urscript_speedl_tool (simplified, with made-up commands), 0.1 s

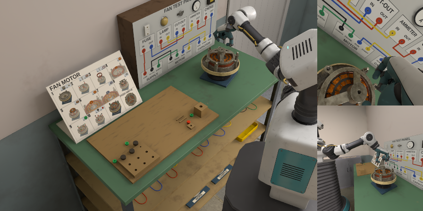R 299 894 1454, 2 100 2, -67 0 74, 29, tips 16 17 107, 16 77 107, 7 44 74, -10 41 65, -22 40 58. Base. Camera 1098, -3 67 74, 100 4 0

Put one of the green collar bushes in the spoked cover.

speedl(in_tool([0.000, 0.000, 0.000, 0.00, 0.00, 0.00]), a=5)
rq_move(177)
set_thumb([0.000, 0.000, 0.000])
set_index([0.000, 0.000, 0.000])
set_middle([0.000, 0.000, 0.000])
set_ring([0.000, -0.009, 0.012])
set_little([0.009, -0.002, 0.011])
set_base([0.000, 0.000, 0.00])
